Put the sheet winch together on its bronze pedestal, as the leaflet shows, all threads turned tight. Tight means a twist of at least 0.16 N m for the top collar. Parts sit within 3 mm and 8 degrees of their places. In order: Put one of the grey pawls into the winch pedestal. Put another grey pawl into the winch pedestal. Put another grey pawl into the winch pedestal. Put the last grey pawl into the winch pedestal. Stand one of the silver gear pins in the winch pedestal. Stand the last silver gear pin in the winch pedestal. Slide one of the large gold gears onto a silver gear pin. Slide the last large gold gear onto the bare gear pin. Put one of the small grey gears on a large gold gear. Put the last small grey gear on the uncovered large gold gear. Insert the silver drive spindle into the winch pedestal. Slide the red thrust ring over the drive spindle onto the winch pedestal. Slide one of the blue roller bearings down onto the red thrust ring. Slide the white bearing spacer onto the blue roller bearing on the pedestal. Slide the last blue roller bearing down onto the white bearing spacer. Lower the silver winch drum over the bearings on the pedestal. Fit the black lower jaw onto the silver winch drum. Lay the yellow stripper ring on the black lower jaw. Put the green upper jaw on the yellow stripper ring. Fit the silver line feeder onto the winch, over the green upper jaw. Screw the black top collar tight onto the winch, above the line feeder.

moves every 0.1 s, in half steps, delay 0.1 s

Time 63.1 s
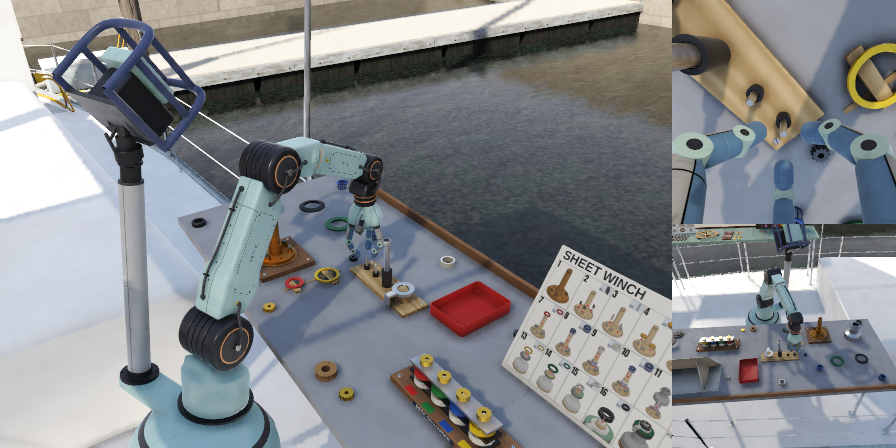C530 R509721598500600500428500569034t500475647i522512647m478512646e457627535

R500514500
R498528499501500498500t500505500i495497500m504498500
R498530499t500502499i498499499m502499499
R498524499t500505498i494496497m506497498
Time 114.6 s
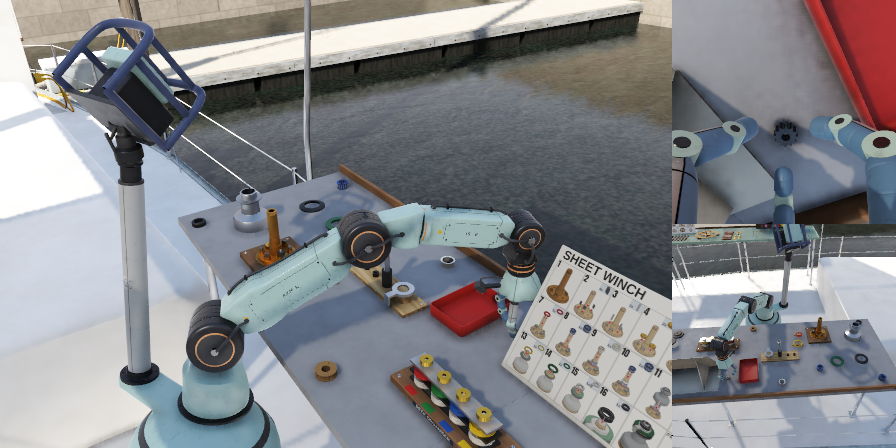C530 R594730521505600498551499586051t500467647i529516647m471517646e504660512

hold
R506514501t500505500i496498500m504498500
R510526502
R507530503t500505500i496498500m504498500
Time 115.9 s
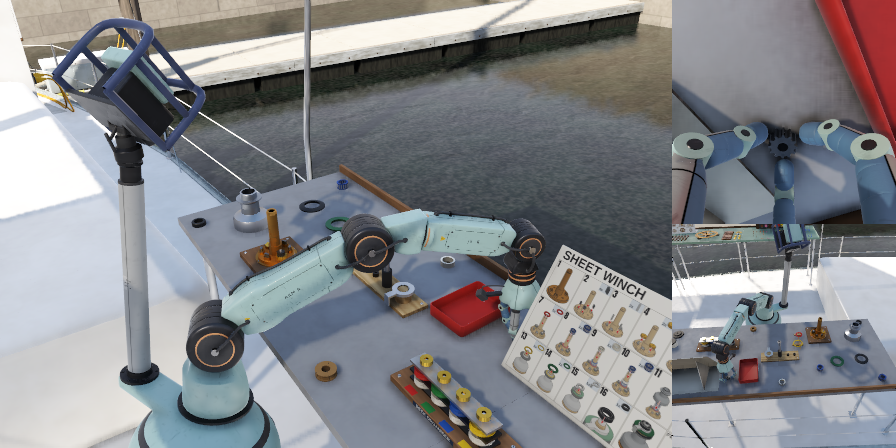C530 R595736521505600499551499586032t500476646i520512646m479512646e506663512

Rt500504500i496498500m504498500
Rt500504500i496498500m504498500
Rt500504500i496498500m504498500
Rt500499500i498499500m500500499
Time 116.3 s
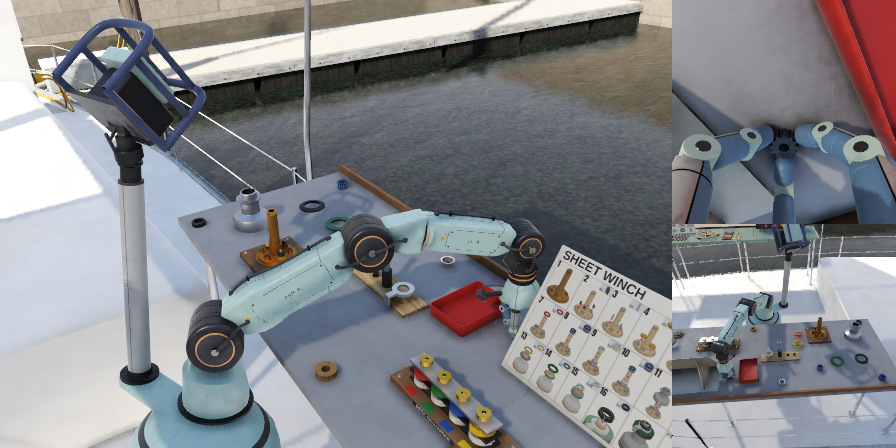C530 R595736521505600499551499586023t500481646i517509647m483510647e506663512

Rt500503498i495497497m505497497
Rt500508496i490494494m511494494
Rt500510496i489493494m512493494
Rt500507497i492495496m509495496
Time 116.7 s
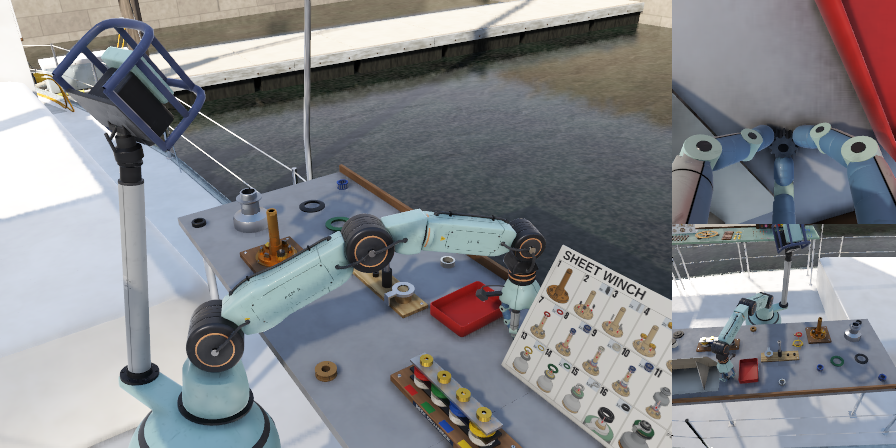C530 R595736521505600499551499586020t500482646i515508646m484509646e506663512

hold
hold
R497478505499500502500
R491454514498500504500
R477442536495498506500
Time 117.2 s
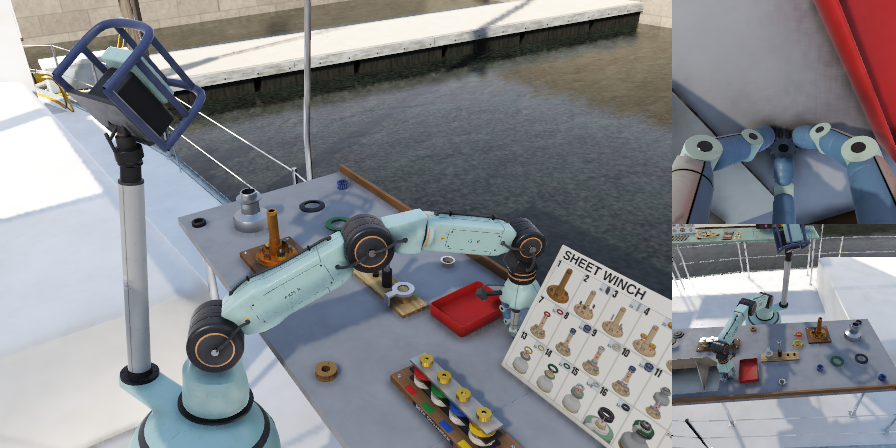C530 R595734521505600498551499586020t500482646i515508646m484509646e506663512

R460440558492496512500
R445442576490496513500
R437448583490498513500t500508496i490494495m510494495
R429452586490500511500m511494495
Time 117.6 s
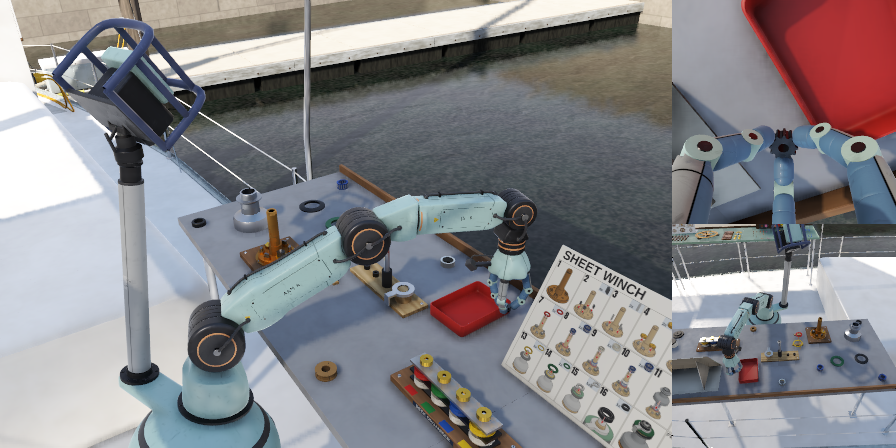C530 R587722533498600493549507587020t500482646i515508646m484509646e503660518

R428462583491502509500t500510496i488493494m512493494
R424468583492504507500m513492494
R418474585490506507500
R416478585491506505500
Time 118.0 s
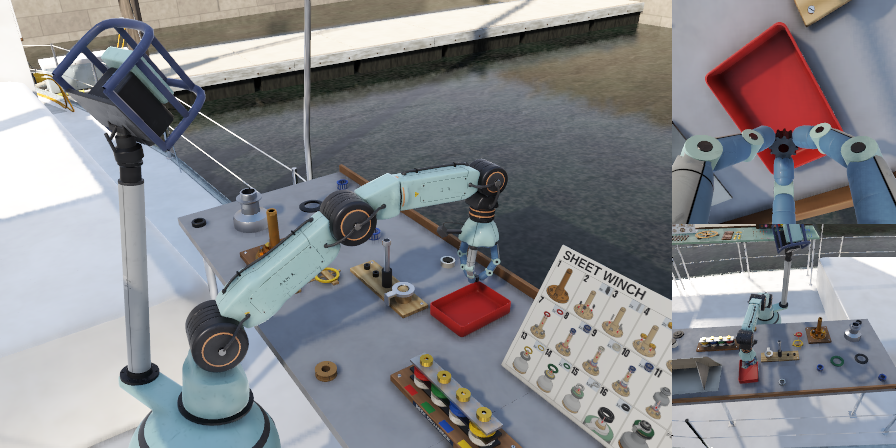C530 R573713549492599487549515586019t500483646i515508646m484509646e495654528

R417484583493508501500
R416486580494508499500
R414490581494510499500
R412494580494510499500
